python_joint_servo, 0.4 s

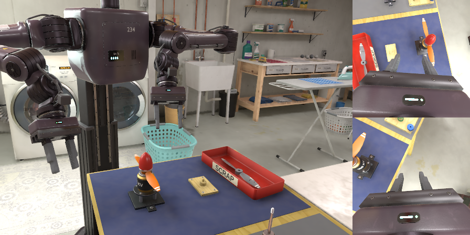R joints 105 101 -119 133 -51 -30 100, 427 -368 1025, 56 -6 -83, 14 -98 16, 42. L joints 88 26 -90 119 -71 -29 -38, 443 -39 1066, 44 -31 -85, -58 -81 0, 60. Torso joints 824. Camera 1066 -602 1366, -69 66 -31, 68 73 3
right.servo_j([1.840, 1.766, -2.069, 2.316, -0.888, -0.520, 1.737])
right.gripper.move(0.042)
left.servo_j([1.529, 0.446, -1.566, 2.073, -1.248, -0.511, -0.658])
left.gripper.move(0.060)
torso.move(0.824)

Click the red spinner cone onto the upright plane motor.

finish()
